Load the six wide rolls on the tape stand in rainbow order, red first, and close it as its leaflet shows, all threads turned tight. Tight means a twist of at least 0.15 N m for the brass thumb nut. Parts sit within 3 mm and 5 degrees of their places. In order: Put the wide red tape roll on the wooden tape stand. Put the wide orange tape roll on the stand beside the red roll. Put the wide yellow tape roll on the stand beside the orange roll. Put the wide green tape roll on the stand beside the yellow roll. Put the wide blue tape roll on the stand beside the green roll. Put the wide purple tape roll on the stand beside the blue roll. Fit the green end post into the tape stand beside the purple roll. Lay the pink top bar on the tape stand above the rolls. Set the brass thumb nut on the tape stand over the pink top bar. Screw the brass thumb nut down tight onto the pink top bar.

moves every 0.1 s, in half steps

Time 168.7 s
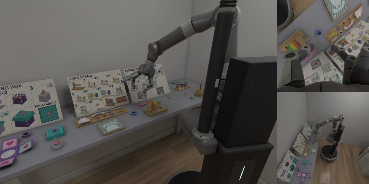C524 R503598488464593499408464513055t500460676i530625657m500538678r470625657e597493432

R474542490535432489500
R473548492534432487500
R474552490532432487500
R474560490532434485500
R477570491530436484500
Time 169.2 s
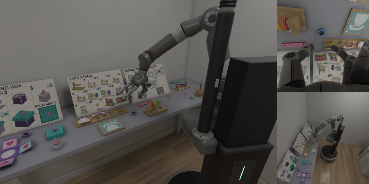C524 R495614485475596510423486438055t500460676i530624657m500538678r470625657e588495439

R481576492524446485500e449518525
R487578495517462489500e448520523
R493568496510480494500
R498554498
R500532500
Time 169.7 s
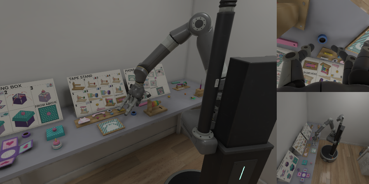C524 R492633484479597514440499420055t500460676i530624657m500538678r470625657e576500446

R500512500
hold
hold
hold
hold
R500512502
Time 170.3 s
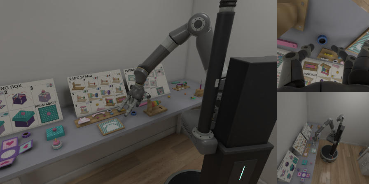C524 R492633484479597514439499420055t500460676i530624657m500538678r470625657e575501446

R497524503
R497532503
R498534502500500502500
R500530502
R500524500
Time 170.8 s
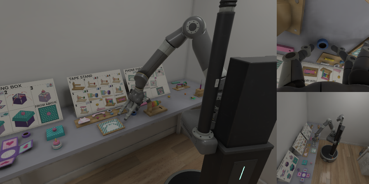C524 R491642485478597514439498420055t500460676i530624657m500538678r470625657e571504449

R500514498
R500508498
R502506500
hold
hold
Rt500504500m500496500
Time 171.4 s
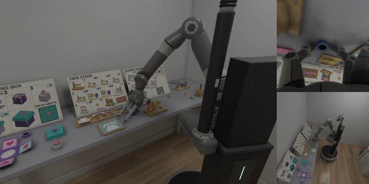C524 R491643485478596515440498420054t500460676i530624657m500538678r470625657e569504450

Rt500505500m500495500
R500504500500498500500t500505500
Rt500505500m500495500
Rt500505500m500495500
Rt500505500m500495500
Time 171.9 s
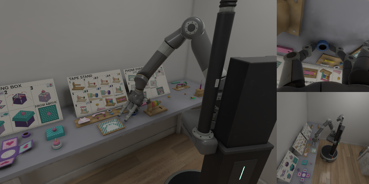C524 R491643485478596515440499420044t500464676i530624657m500531678r470625657e569504449

R500502498498498502500t500505500m500495500
Rt500506500m500495500
R502504500498500500500t500506500m500495500
Rt500503499m500496499
Rt500508497i500497502m500489496r500495505
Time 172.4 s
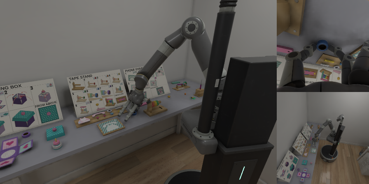C524 R491643485478597515441499419037t500467676i530624657m500527678r470625657e569504450

R500500498t500513496i500493506m500481493r500493506
R507480504498502502500t500514496i500493506m500480493r500493506
R516456512500504502500t500512497i500492506m500483495r500492506
R530428521500504502500t500507498i500492506m500490497r500492506
R543410528498504502500t500506499i500492506m500492498r500492506
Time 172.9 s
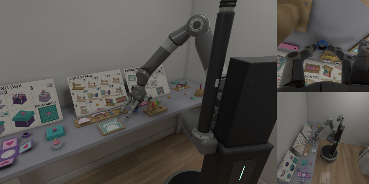C524 R495634487478596515439498421034t500468676i530614666m500526678r470614665e577501448

R557404539495506503500i500492505m500490497r500492505
R568410544493510505500t500508498i500492505m500488496r500492505
R576426546483522513500t500510498m500486496r500493504
R580444545471538520500t500511497i500494503m500484495r500493504
R581460541464548525500t500513496i500495503m500482494
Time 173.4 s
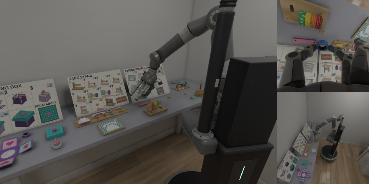C524 R513612498470595507427482434034t500468676i530604672m500526678r470603673e596494438

R578472536459552526500t500514496i500495503m500480493r500495502
R573484531456554523500i500496502
R568494528453554518500t500513496i500498501r500497501
R563504522449554515500i500499500r500496502
R558512517447552515500i500499500
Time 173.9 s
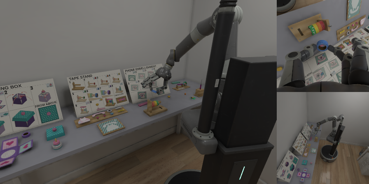C524 R532608506450586490414449492034t500469676i530598675m500526677r470597675e602493439

R552518514445548514500
R545522510442544513500i500497501r500499500
R538526506440540511500e501524576
R534530504440534511500
R529534500440528513500
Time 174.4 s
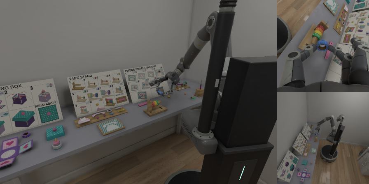C524 R544614508433568471430453553034t500469676i530595676m500526677r470594676e604499458

R525536499438526513500
R521540499438522513500
R517542496440516513500
R511544496446512512500
R507544495453508510500t500509498i500499501m500486496
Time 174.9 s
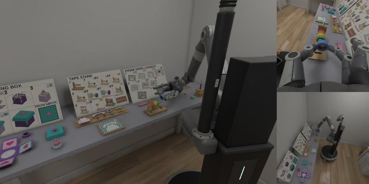C524 R549624507419537454447487583034t500469676i530595676m500526677r470594676e609516485

R502540492468504507500t500505499i500498501m500491498r500499500
R497534493483502504500i500499500
R497520495491502502500
Rr500501500
hold
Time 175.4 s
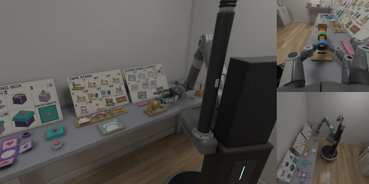C524 R549631506417525451449500586035t500468676i530594676m500526678r470593676e611526495

R500500498502500498500
hold
hold
R495500497
R489502493498498500500
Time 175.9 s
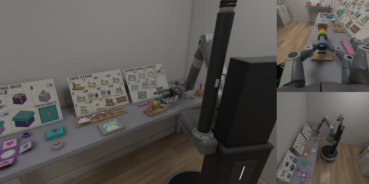C524 R548631505417526451449499586035t500468676i530594676m500526678r470594676e611525494

R487502493
R489500493
R490500492
R486500491
R478500487
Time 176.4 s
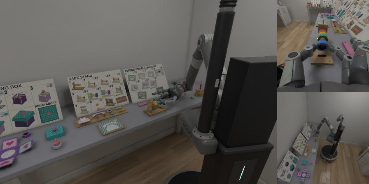C524 R545632503417526450448500586035t500468676i530594676m500526678r470594676e609525494

R473500484e479494495
R476500486
R487500493
R497498497
hold
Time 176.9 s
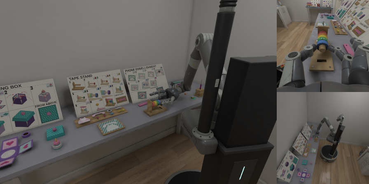C524 R540632500417526450448500586035t500468676i530594676m500526678r470594676e606524494

hold
hold
Rt500490500i500498501m500505500r500498500
Ri500494502r500495502
Rt500490500i500491504m500504499r500491503
Ri500491503m500505500r500491503
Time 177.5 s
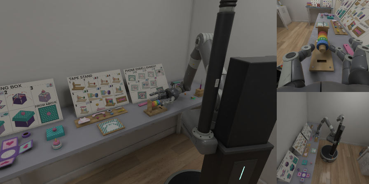C524 R540632500417526450448500586047t500460676i530589678m500530678r470590678e606524494

Rt500498500i500491503m500506500r500491503
Rt500501500i500491503m500507501r500491503
Ri500491503r500491503
Ri500493502m500503500r500491502
Rr500491502
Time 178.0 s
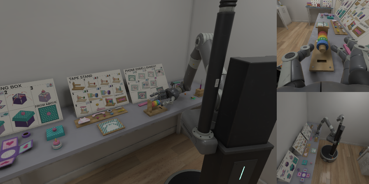C524 R540632500417526450448500586055t500459676i530577682m500537678r470577682e606524494

Ri500497500r500491502
Rr500491502
Ri500498500r500491501
R500498500i500497500r500491501
R503478503i500497500r500491501
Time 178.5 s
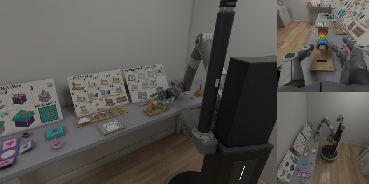C524 R540632500417526450448500586056t500459676i530572683m500538678r470564684e606524493

R509454504i500497500r500491501
R523432509504504491500i500497500r500491501
R533418516508506481500i500497500r500491500
R545416518512508472500i500497500r500491500
R554422523513510468500i500497500r500491500
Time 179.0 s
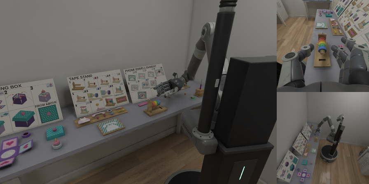C524 R547614504420540456453501588056t500459676i530567683m500538678r470549685e607507474

R560430524512512466500i500497500r500491500
R566438525510512463500i500497500r500491499
R576444525506514466500i500497500r500491499
R584448527503518470500r500491499
R593450531493520478500i500498500r500491499
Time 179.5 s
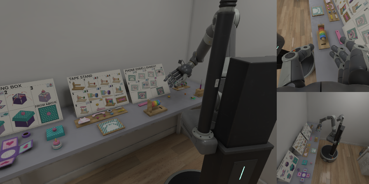C524 R567597511431567471467507594056t500459676i530563683m500538678r470536684e608496449

R595452532484518488500i500498499r500491499
R591462531476516497500r500491498
R580472526472514504500i500498499r500491498
R559480520476510507500i500497500r500491498
R540488513482506506500i500496500r500491498
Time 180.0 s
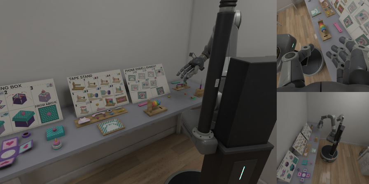C524 R590587518429563469482526595056t500459676i530560682m500538678r470522682e614498455

R519496506r500491497
R505500503496500501500i500497499r500491497
Rr500491497
Ri500498499r500492497
Ri500497499r500492497
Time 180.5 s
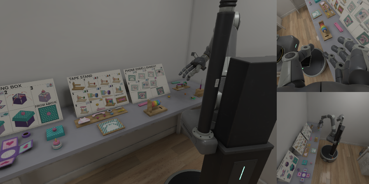C524 R592586519428561467483530594056t500459676i530555681m500538678r470509678e615499458

Ri500497499r500492496 B500500503
Ri500497499r500492496 B500500509
Ri500497499r500492496 B500500516
Ri500497499r500492496 B500500523
R498500500i500497499r500492496 B500500529
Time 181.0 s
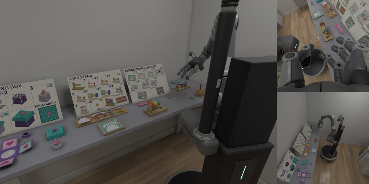C524 R589586518429561465480530593056t500459676i530551679m500538678r470499673e613499458

Ri500497499r500492496 B500500534
Ri500497499r500493495 B500500540
Rr500493495 B500500546
Rr500493495 B500500551
R498500499r500493495 B500500556
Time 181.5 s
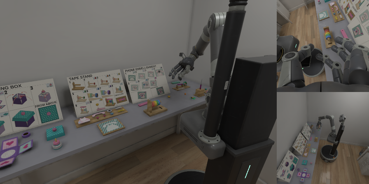C524 R570586513436561453464530588056t500459676i530547678m500538678r470486665e604499458

Rr500495496 B500500561
Rr500497497 B500500565
Rr500498497 B500500569
B500500573
Rr500499497 B500500576
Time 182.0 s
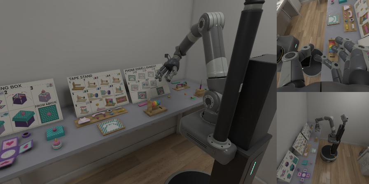C524 R544586499450561438443530576056t500459676i530547678m500538678r470481660e591499454

Rr500499497 B500500578
Rr500499497 B500500580
Rr500498497 B500500582
Rr500498497 B500500583
Rr500498497 B500500584
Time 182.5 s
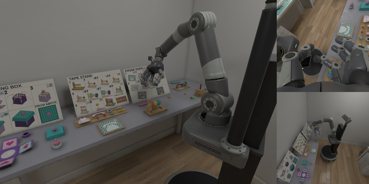C524 R521586477469561427424530558056t500459676i530547678m500538678r470479656e577499446

Rr500499497 B500500584
B500500584
Rr500499497 B500500583
Rr500499497 B500500582
B500500580
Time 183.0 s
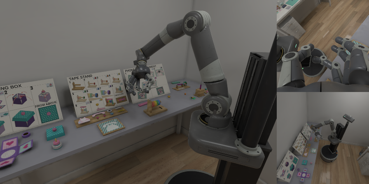C524 R502586442496561421409530528056t500459676i530547678m500538678r470477651e566499434

Rr500499497 B500500578
Rr500499497 B500500575
Rr500499497 B500500571
Rr500499497 B500500568
Rr500499497 B500500564
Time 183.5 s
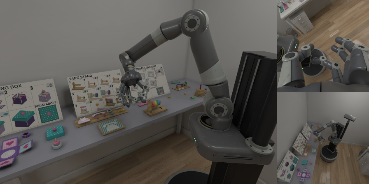C524 R496586413516561422405530504056t500459676i530547678m500538678r470476647e560499420

Rr500499497 B500500559
Rr500499497 B500500554
Rr500499497 B500500549
B500500544
Rr500500497 B500500539
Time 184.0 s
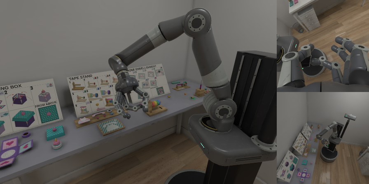C524 R498586387533561428406530482056t500459676i530547678m500538678r470474642e558499410

B500500533
R501500502r500500497 B500500526
Rr500500497 B500500520
B500500513
R499500502r500500497 B500500507
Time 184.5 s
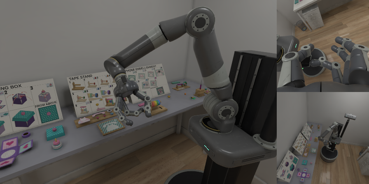C524 R500586377540561432408530474056t500459676i530547678m500538678r470474638e558499405

Rr500499497 B502500502
Rr500499497 B510500500
R498500499r500500497 B520500499
Rr500500497 B531500500
Rr500500497 B541500500
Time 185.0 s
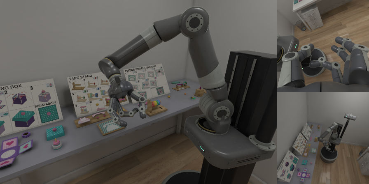C524 R492586375540561432408530473056t500459676i530547678m500538678r470473633e550499403

Rr500500497 B549500500
Rr500500497 B555500500
Rr500500497 B561500500
Rr500500497 B564500500
Rr500500497 B566500500
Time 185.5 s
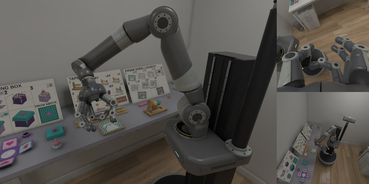C524 R462586367540561432409530473056t500459676i530547678m500538678r470473628e520499396

Rr500500497 B566500500
Rr500500497 B564500500
Rr500500497 B561500500
B555500500
Rr500500497 B548500500
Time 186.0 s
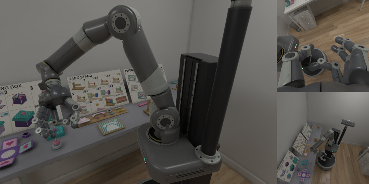C524 R432586360540561432409530473056t500459676i530547678m500538678r470474625e487499388

B539500501
Rr500501498 B530500501
Rr500501498 B520500500
Rr500501498 B509500500
Rr500500498 B502500507
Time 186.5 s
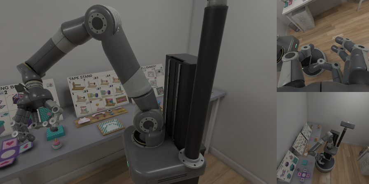C524 R415586356541561432409531473056t500459676i530547678m500538678r470475621e473499385

B499500522
R501500496r500500499 B499500539
B500500553
B500500562
B500500564
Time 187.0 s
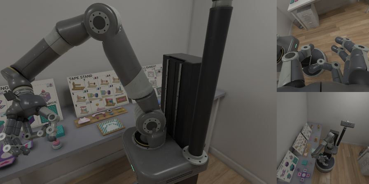C524 R421586339551561439414530459056t500459676i530547678m500538678r470475619e474499377

B500500561
R500500500 B500500552
B500500539
R499500502 B500500521
hold
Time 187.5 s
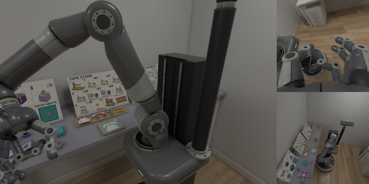C524 R431586322560561449422530445056t500459676i530547678m500538678r470475619e476499368

R498500503
hold
hold
hold
E494500
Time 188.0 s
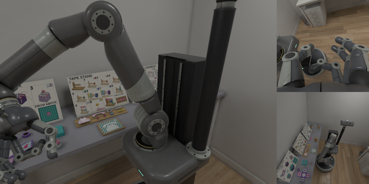C524 R431586322560561448422530445056t500459676i530547678m500538678r470475619e476499368

E476501
E449501
E418502
E389503
E366504
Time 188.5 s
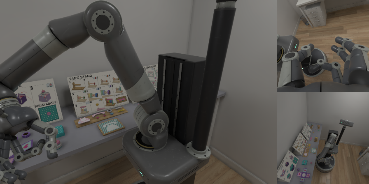C524 R431586322560561448422530445056t500459676i530547678m500538678r470475619e476499368

E349504
E340504
E339504
E347504
E363504
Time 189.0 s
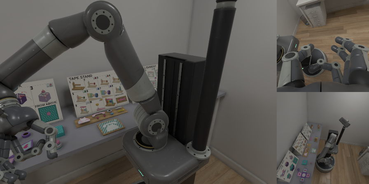C524 R431586322560561448422530445056t500459676i530547678m500538678r470475619e476499368

E386503
E415502
E448502
hold
hold
